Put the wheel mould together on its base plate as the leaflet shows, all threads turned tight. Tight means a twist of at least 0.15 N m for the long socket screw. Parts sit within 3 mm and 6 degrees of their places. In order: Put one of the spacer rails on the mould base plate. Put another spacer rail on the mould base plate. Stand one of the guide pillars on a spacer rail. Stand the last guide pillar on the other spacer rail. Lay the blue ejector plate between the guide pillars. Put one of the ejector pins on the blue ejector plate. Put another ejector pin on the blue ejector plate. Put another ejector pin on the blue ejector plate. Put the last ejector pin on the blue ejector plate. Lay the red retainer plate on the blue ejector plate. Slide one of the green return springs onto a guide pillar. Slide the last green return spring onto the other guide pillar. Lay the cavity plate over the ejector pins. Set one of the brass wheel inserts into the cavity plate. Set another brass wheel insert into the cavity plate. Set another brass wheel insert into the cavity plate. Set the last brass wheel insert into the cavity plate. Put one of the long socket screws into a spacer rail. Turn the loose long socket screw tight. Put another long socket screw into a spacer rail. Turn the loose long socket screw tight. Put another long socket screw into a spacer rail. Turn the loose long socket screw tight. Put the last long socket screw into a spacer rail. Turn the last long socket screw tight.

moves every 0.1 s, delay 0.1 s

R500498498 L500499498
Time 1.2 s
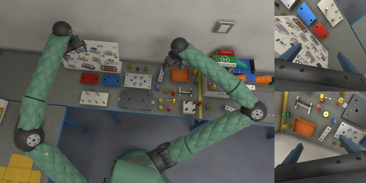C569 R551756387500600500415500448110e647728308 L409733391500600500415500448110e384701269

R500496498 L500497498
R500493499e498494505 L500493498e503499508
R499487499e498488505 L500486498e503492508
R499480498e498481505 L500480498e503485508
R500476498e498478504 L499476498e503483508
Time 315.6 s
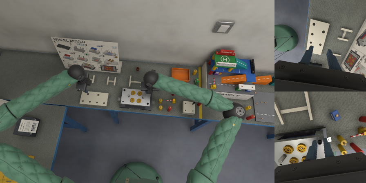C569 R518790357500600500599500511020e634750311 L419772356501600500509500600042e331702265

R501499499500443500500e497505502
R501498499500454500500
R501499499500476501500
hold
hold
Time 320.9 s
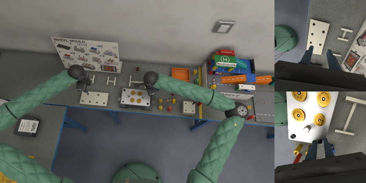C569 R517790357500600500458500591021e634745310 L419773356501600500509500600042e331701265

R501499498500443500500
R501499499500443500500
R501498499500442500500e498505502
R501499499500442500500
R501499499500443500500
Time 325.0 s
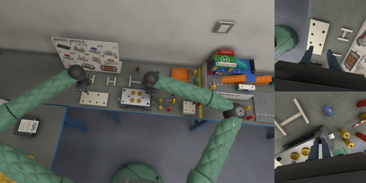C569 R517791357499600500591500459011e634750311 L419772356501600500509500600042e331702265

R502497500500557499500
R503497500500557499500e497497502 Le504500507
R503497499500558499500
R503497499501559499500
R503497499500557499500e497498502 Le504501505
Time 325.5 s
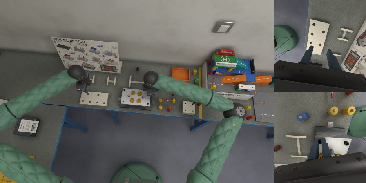C569 R517791357499600500512500401011e634749310 L418773356501600500509500600042e331701265

R503497499500559499500
R503497499500558499500
R503497499500559499500e497497502
R503497498500557500500
R503497498500558500500
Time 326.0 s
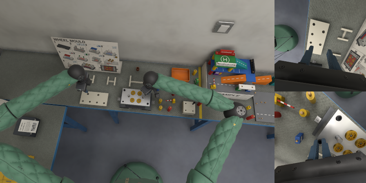C569 R517791357500600500420500440011e634747310 L419772356501600500509500600042e332701265

R503497498500559500500e496498502
R502497498499559499500
R502497498499559500500
R502497499500558500500
R502497499500558500500e497498502
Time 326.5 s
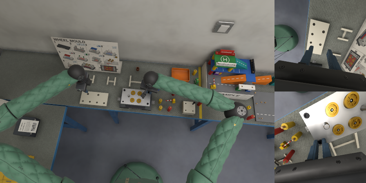C569 R517790357499600500408499538012e634746310 L419772356501600500509500600042e332702265

R502498499500558499500
R502498499500558499500e497495502
R502498499500554500500
R502498499500534500500
R501498498500514500500
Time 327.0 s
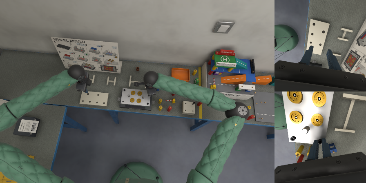C569 R517790357500600500481500598012e634744310 L419773356501600500509500600042e332701265

hold
hold
R501498499500499500510
R501498499500499500508
R501498499500500500500
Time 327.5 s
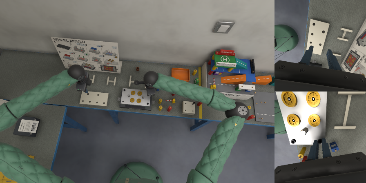C569 R517790357500600500486500599012e634744310 L419772356501600500509500600042e331701265

hold
R501499499500496500500
R501499499500477500500
R501499499500457500500
R501499499500447500500e498506502
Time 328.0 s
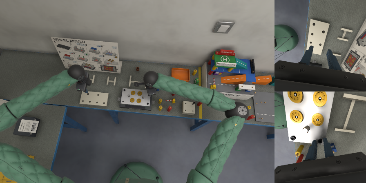C569 R518790357500600500466500594020e634744310 L419772356501600500509500600042e332701265

R500499499500443500500 Le503503507
R500499499500443500500
R501500498500444500500e497505502
R501499499500444500500
R501499499500444500500
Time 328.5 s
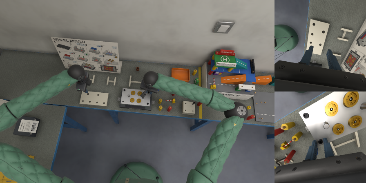C569 R517790357500600500402500521020e634746310 L419773356501600500509500600042e331701265

R501499499500444500500e497505502
R501499499500444500500
R501498499500444500500
R501498499500447500500e495503503
R501499499500466500500
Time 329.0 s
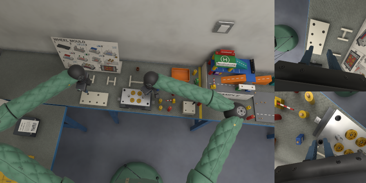C569 R517790357500600500430500429020e634748310 L419772356501600500509500600042e331702265

R501498499500486500500
hold
hold
R501499499500500500480
hold
hold
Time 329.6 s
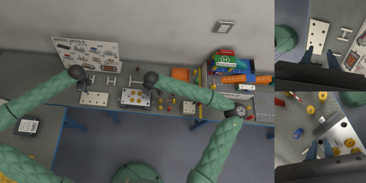C569 R518790357500600500447500415020e634747310 L419772356501600500509500600042e331702265

hold
R501499500500504500500
R501499500500523500500
R501499500500544500500
R501498500501555500500e497499502
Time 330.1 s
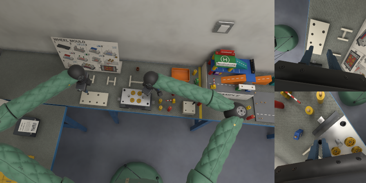C569 R517790357500600500437500422012e634747310 L419772356501600500509500600042e331702265

R501498500501558500500
R502498500501557500500
R502498499500558500500e499501501
R502498499500557500500
R502498499500558500500e496496502
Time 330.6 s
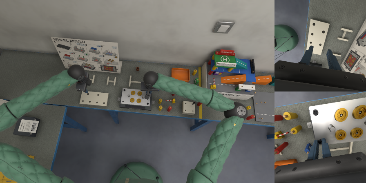C569 R517790357500600500400500510012e634746310 L419773356501600500509500600042e331701265

R502498499500557500500
R502498499500557500500
R502498499500558499500
R502498498500553499500e497497502
R501498498500534500500
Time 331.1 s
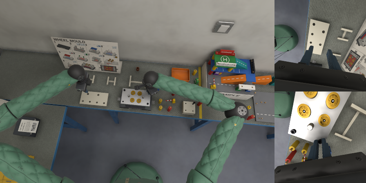C569 R517790357500600500457500590012e634745310 L419772356501600500509500600042e331702265

R501498499500513500500
hold
hold
R501498499500500500510
R501498499500500500508
hold
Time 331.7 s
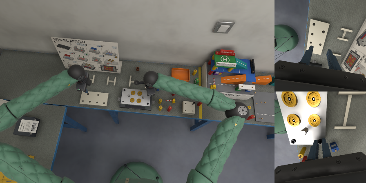C569 R517790357500600500486500599012e634744310 L419772356501600500509500600042e331702265

hold
R501499499500497500500
R501499499500478500500
R501499499500457500500
R501499499500446500500e498506502
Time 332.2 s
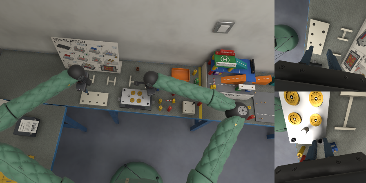C569 R517790357500600500474500597020e634744310 L419772356501600500509500600042e331702265

R501498499500444501500
R500498499500444501500
R501500498500444500500e497504502
R501500499500443500500
R501499499500443500500
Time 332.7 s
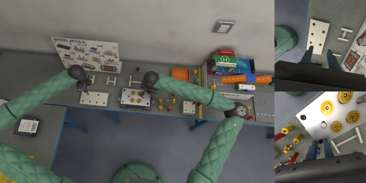C569 R517790357500600500405500532020e634746310 L419772356501600500509500600042e331702265

R500498499500444500500e496504503
R501499499500443500500
R501499499500444500500
R501500499500448500500
R500498499500467500500e498503502
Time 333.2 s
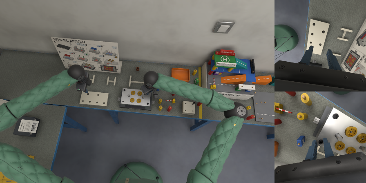C569 R518791357500600500424500435020e634747310 L419772356501600500509500600042e331701265

R501498499 Le504501507
R501498499501498500500
R501500499
hold
R501499499500501500480
